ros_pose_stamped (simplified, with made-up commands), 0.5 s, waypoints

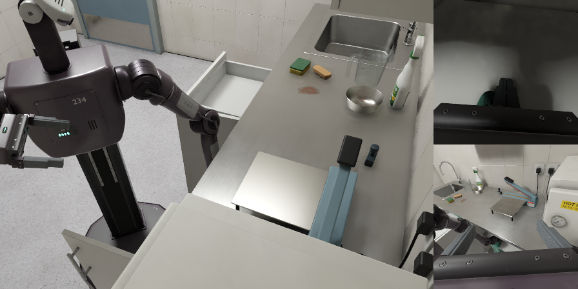R 373 -4 1272, 13 93 -33, 99 -16 -5, 110. L 365 557 542, 58 58 -58, 71 -70 0, 0. Camera 1027 155 1788, -69 22 -69, 34 94 -4
right_pose: {position: {x: 0.3732, y: -0.0036, z: 1.2721}, orientation: {x: -0.630, y: -0.520, z: -0.426, w: 0.389}}
right_gripper: {position: 0.1100}
left_pose: {position: {x: 0.3654, y: 0.5570, z: 0.5420}, orientation: {x: -0.820, y: -0.342, z: -0.424, w: 0.176}}
left_gripper: {position: 0.0000}

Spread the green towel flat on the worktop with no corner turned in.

right_pose: {position: {x: 0.3720, y: -0.0031, z: 1.2725}, orientation: {x: -0.629, y: -0.520, z: -0.426, w: 0.389}}
left_pose: {position: {x: 0.2995, y: 0.5071, z: 0.5452}, orientation: {x: -0.833, y: -0.347, z: -0.398, w: 0.164}}
left_gripper: {position: 0.0001}
